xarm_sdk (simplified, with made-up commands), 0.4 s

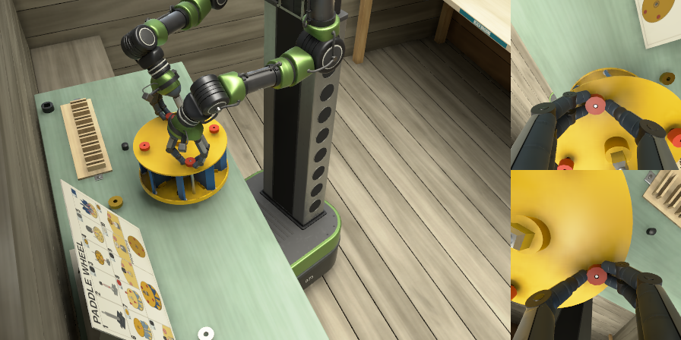R 366 -37 187, 0 0 -100, 33 -94 0, 19, tips 0 -19 144, 12 16 145, -12 18 146. L 430 151 187, -1 1 -100, 69 -72 -1, 19, tips 0 20 145, 12 -16 146, -12 -17 146. Base. Camera 978 1082 1230, -45 -54 -71, -77 64 -1
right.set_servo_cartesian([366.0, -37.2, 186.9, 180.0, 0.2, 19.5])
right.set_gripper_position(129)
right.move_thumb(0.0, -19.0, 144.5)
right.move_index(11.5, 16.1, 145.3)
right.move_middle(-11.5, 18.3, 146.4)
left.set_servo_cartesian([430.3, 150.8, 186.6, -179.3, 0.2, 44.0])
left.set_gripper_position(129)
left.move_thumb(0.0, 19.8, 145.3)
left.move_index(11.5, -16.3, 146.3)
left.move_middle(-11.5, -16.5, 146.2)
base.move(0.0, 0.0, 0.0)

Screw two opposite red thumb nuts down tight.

right.set_servo_cartesian([366.5, -37.6, 186.6, 180.1, 0.2, -37.3])
right.set_gripper_position(17)
right.move_thumb(0.0, -5.1, 138.9)
right.move_index(11.5, 8.6, 142.5)
right.move_middle(-11.5, 4.4, 141.5)
left.set_servo_cartesian([430.7, 150.4, 186.9, -180.0, 0.2, -14.7])
left.set_gripper_position(28)
left.move_thumb(0.0, 6.7, 139.7)
left.move_index(11.5, -8.5, 143.6)
left.move_middle(-11.5, -8.6, 143.5)
base.move(0.0, 0.1, 0.0)
